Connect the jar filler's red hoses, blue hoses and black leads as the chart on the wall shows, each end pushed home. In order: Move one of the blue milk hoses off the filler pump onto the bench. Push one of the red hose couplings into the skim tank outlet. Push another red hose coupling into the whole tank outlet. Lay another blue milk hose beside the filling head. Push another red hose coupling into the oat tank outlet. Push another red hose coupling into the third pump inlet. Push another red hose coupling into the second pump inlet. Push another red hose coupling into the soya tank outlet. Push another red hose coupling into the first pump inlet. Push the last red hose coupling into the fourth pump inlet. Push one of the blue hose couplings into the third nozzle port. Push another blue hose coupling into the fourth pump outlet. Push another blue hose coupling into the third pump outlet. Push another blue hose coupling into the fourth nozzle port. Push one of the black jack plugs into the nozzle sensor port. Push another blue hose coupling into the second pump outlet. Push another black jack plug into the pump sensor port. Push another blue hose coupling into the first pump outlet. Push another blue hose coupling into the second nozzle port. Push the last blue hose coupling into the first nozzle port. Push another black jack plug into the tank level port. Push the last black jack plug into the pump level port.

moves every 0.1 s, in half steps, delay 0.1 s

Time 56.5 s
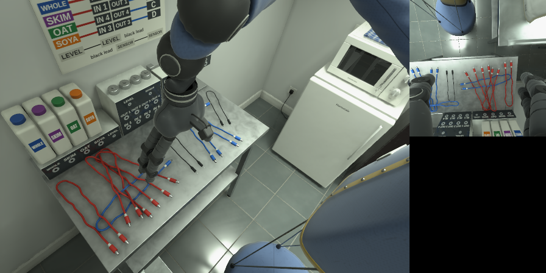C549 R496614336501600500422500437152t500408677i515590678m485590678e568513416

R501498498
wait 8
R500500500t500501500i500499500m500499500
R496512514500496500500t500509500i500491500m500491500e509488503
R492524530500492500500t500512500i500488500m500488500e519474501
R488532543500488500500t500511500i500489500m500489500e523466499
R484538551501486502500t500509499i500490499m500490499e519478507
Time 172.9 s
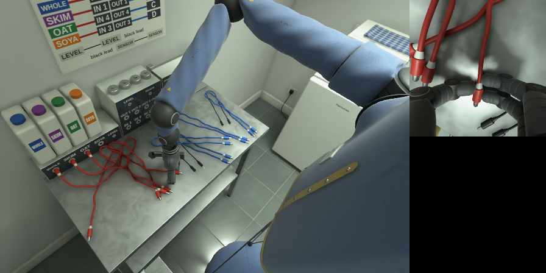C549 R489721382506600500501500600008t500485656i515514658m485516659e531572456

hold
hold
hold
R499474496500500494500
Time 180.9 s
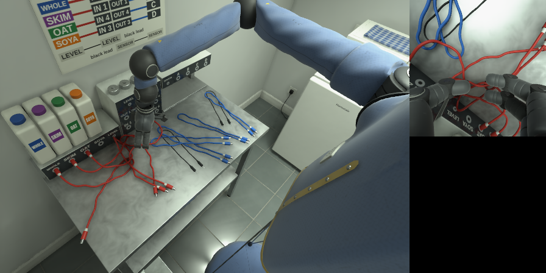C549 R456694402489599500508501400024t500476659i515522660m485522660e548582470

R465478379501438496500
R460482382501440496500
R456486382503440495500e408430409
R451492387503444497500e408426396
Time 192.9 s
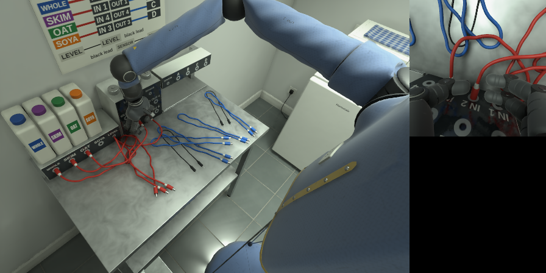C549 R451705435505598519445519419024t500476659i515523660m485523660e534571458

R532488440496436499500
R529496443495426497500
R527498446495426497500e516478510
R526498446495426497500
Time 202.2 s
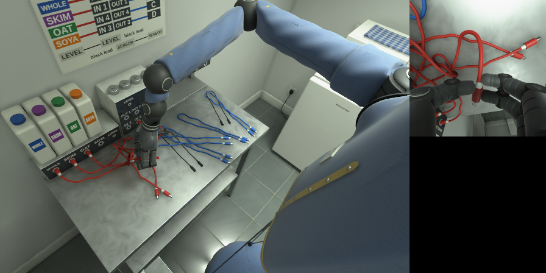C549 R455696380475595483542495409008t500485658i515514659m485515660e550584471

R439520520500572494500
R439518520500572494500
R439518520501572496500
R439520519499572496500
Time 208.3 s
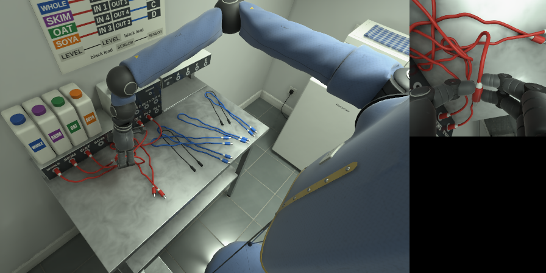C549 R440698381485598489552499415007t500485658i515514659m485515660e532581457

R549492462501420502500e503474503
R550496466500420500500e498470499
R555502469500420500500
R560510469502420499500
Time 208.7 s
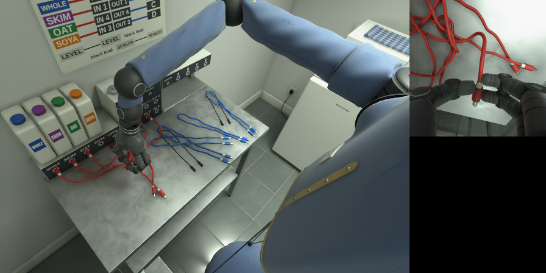C549 R450696373492598483591500459007t500485658i515514660m485515660e532574457

R565520472504422499500
R567522473504420499500
R567524473504422499500e478478477
R569524473504422501500
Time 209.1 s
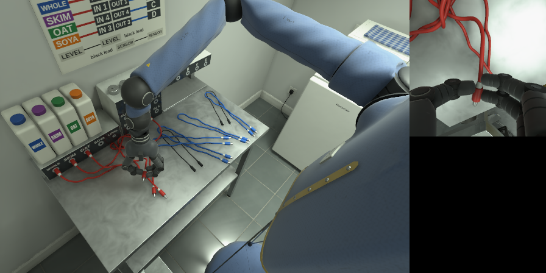C549 R464700367503598483598501519007t500485658i515514660m485515660e530570455

R570524470506426500500
R571522466504438501500
R567516459505456503500
R563512454505476503500
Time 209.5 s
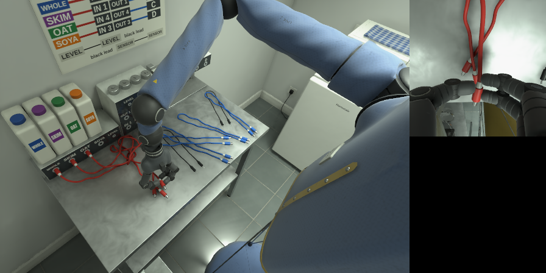C549 R480705361509599489574500568007t500485658i515514660m485515660e525567449

R556508452503488503500e481502479
R551506453503494503500e481504479
R546504459502496501500
R540504465502498501500
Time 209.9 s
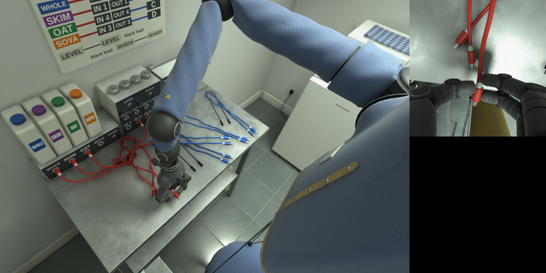C549 R492708352507600493564500577007t500485658i515514660m485515660e520567444

R523500478
hold
hold
hold
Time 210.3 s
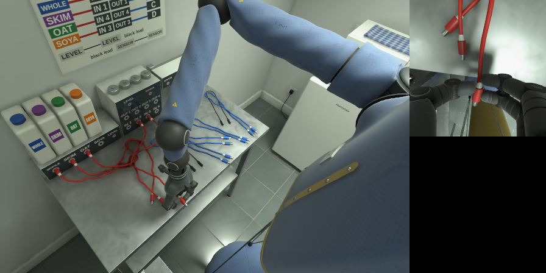C549 R498708347507600495564500577007t500485658i515514660m485515661e518568442

R496478499493504492500
R489458503487512485500
R474454516488534487500
R460460527491558490500
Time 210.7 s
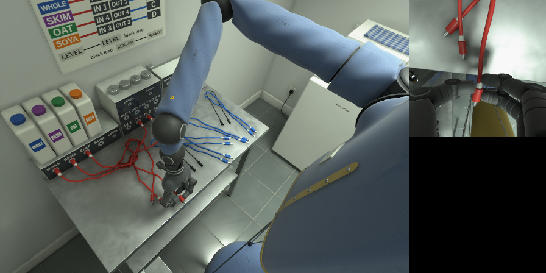C549 R496704348512599489567500574007t500485658i515514660m485515661e521567446

R451460532491568492500
R449462532491570492500e557508558
R450464530490572495500e557510552
R448464528491572497500
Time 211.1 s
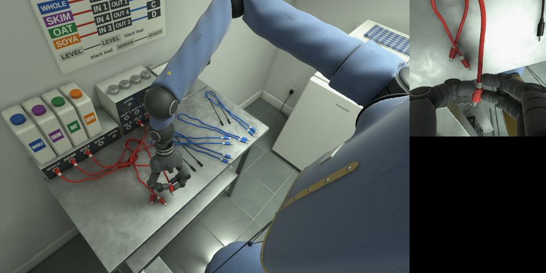C549 R487696355510597477594499535007t500485658i515514660m485515660e533568457

R450470530491572498500
R449478532494572500500
R447488533496572501500
R445496531498572501500e528526523
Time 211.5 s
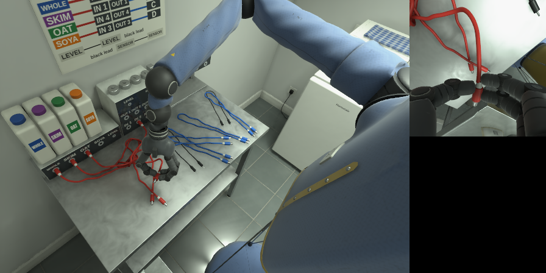C549 R475689362497595469598497480007t500485658i515514660m485515660e544572467

R445506531499572498500e512522511
R445514531501574498500
R444520529503572497500
R444524529503572497500
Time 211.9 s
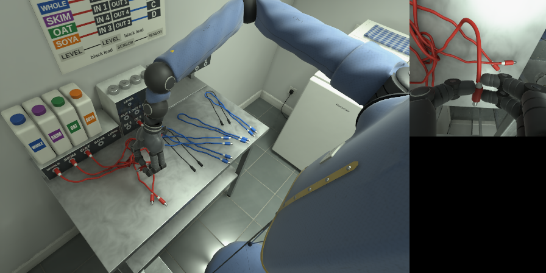C549 R462691370482595475572495431007t500485658i515514660m485515660e546577469

R443524532503572497500e473524479
R443522532501572498500e470520476
R441522533501572496500e464520471
R442524530501572496500
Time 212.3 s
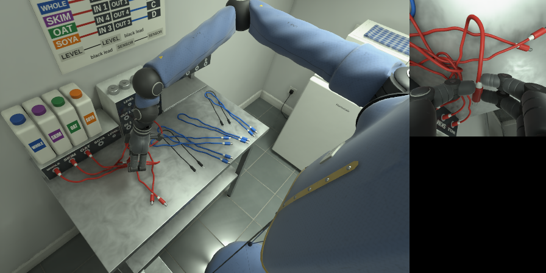C549 R449697378475596488524494403007t500485658i515514660m485515660e541583464

R442524530501572496500
R441524533499572496500
R440526535498568494500
R440528537498562494500e460528458
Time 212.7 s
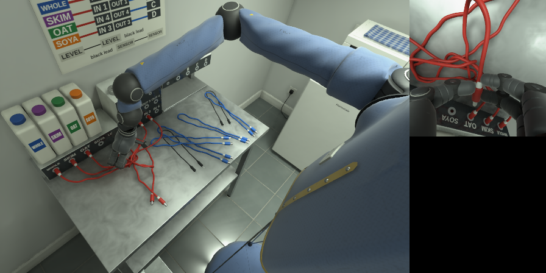C549 R436702386476597500469493405007t500485658i515514659m485515660e532589457

R443528538496540493500e466522462
R450532540495520491500e474524468
R459530537496508493500e480522475
R469524528496500495500t500512493i500490495m500488494e486516481
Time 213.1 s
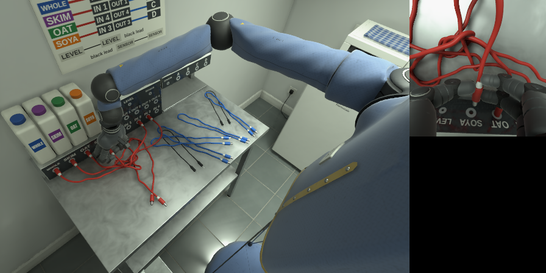C549 R424710396484599503440493420007t500485658i515514659m485515661e525594449

R484510515498498499500t500511494i500491496m500489495
Rt500509495i500492497m500490496
Rm500490495
Rt500511494i500491496m500489495
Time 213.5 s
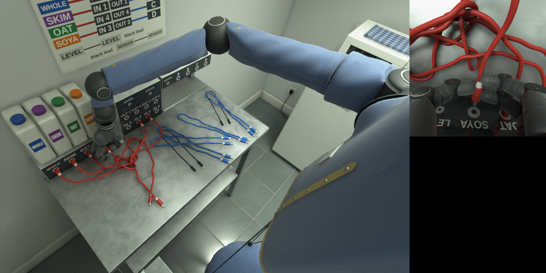C549 R419713400487599501439493421007t500485658i515514659m485515661e523596446

R499498498t500513493i500489495m500488494
Rt500514492i500488494m500487493
hold
R498498499
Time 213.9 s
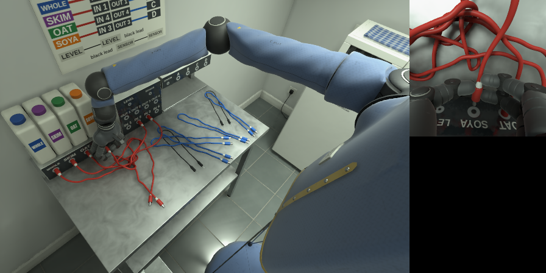C549 R419713400487599501440493421007t500485658i515514660m485515661e523596446

R491498505
R486498508
R484498509t500511493i500491495m500489494
R485500507t500510494i500492496m500490495
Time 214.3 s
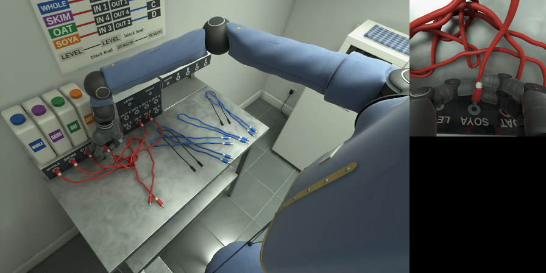C549 R418713401487599501440493421007t500485658i515514660m485515661e522596446

R487502506
R490502507
R493500504
R496498501t500511493i500490495m500489494
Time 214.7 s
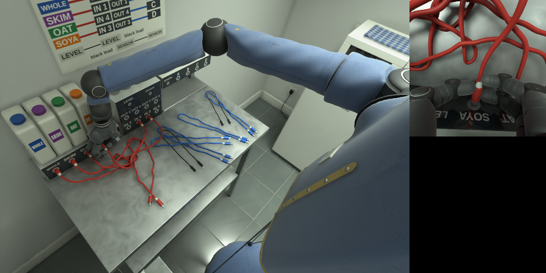C549 R414714403487599501440493421007t500485658i515514660m485515661e521596444

R498498501t500513493i500489495m500488494
Rt500514492i500488494m500487493
hold
hold
R493498504
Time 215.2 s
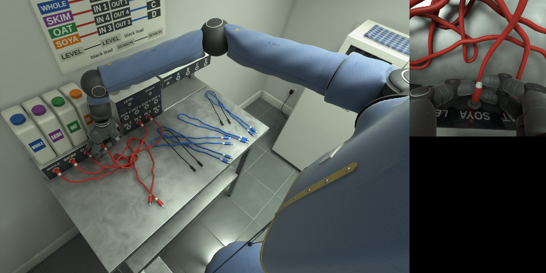C549 R414714403487599501440493421007t500485658i515514660m485515660e521596444

R488498510
R487498512
R485498513
R486500510
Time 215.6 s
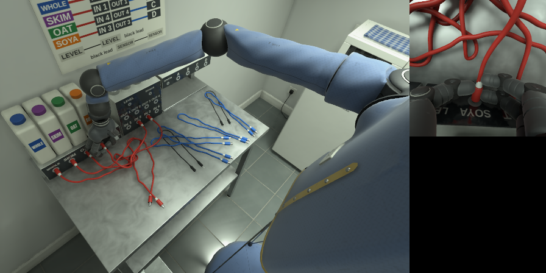C549 R413714405487599501440493421007t500485658i515514660m485515660e520596443

hold
hold
R496500501t500512493i500490495m500489494
R499500498t500504497i500497498m500496497
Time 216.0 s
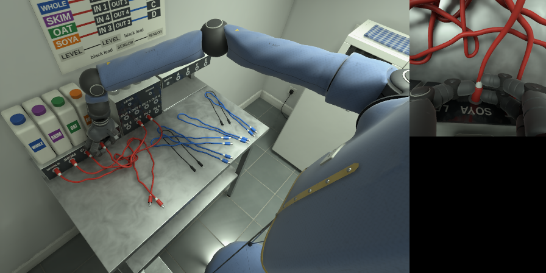C549 R412714405486599501440493421007t500485658i515514660m485515660e520597443

R499500498t500495500i500505500m500504499
Rt500492501i500508501m500507500
R499498498t500491501i500508501m500508500
Ri500507501
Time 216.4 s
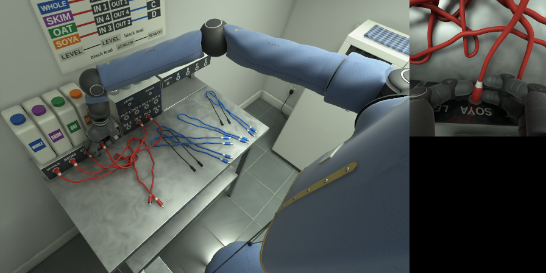C549 R412714405486599501440493421017t500479658i515519660m485519660e520597443

Rt500498500i500502500m500502500
R503492495
R510476493t500501500
R519458486500498500500t500501500
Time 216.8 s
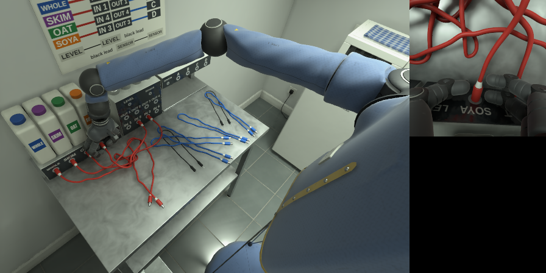C549 R413713405486599501440493421025t500476659i515523660m485523660e520596443

R536450466501490498500e508472512
R549450448501478498500e508468514
R546458438501456498500e502468508
R536468441501434496500e496468499
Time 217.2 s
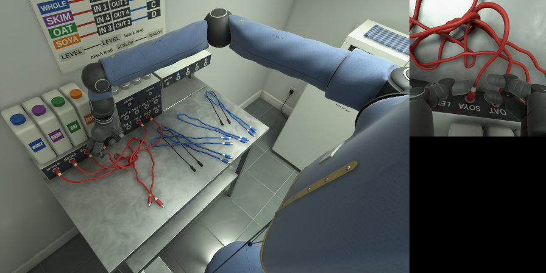C549 R421703397487599500450493414024t500476659i515523660m485522660e523590447

R530472441501424496500e489466493
R528474441500422494500e488464487
R530470439501420496500
R530470441503422495500
